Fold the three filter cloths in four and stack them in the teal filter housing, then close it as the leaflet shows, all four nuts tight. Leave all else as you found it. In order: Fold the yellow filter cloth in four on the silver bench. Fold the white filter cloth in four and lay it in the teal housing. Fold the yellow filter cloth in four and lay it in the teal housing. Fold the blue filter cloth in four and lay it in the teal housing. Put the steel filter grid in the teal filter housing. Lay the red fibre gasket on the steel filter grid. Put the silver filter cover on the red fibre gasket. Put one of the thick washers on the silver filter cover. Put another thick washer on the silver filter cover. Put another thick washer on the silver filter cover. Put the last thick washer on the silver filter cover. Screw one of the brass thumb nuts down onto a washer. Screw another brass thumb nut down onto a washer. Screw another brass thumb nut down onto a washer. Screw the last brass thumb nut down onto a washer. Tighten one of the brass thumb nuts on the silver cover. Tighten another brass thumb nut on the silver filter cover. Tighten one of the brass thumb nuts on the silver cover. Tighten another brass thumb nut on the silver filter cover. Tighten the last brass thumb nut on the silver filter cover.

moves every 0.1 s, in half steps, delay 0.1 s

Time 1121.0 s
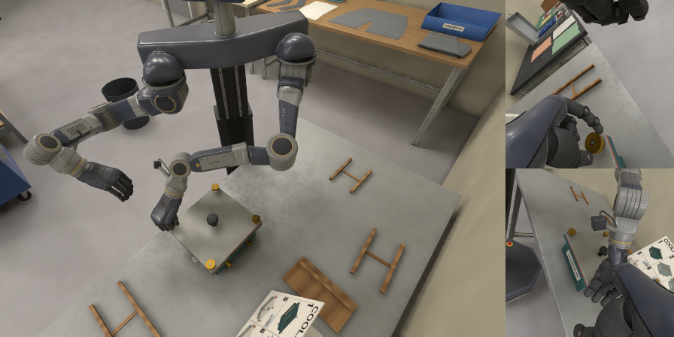C550 R382670375499600500600501494040t515519624i521574626m504574625r487575622l472576609e359647443 L418699359500600500563500578006t497469624i531440626m507456569r490458562l479459556e514644385

Lt513508500i487492500
Lt515507500i485494500
Lt510501499i490499499
Lt506494499i496507499
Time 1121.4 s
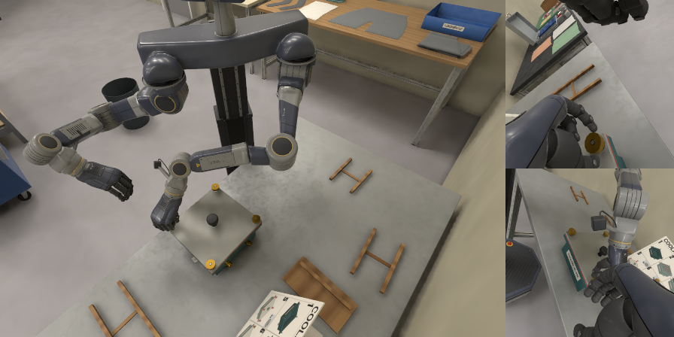C550 R382670376499600500600501494040t515519624i521574626m504574625r487575622l472576609e359647443 L418699359500600500563500578018t509477625i520432626m507456569r490458562l479459556e514644385

Lt502487498i500513498
Lt501487498i501513498
Lt498488498i502513497
Li503512496
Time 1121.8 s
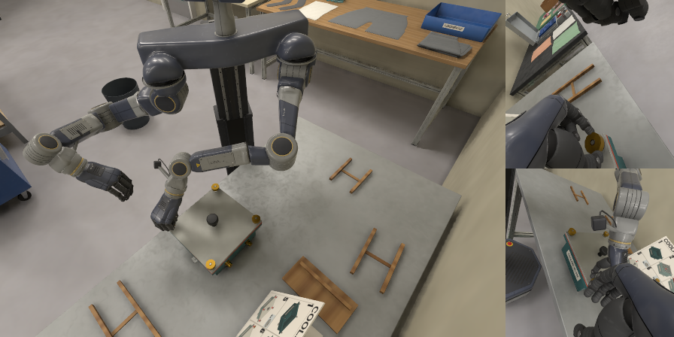C550 R382670376499600500600501494040t515519624i521574626m504574625r487575622l472576609e359647443 L418699359500600500563500578014t514474624i515435626m507456569r490458562l479459556e514644385

Lt497487497i504513496
L502500502t497486497i505513496
Lt496485497i505513496
Lt497484498i504514497
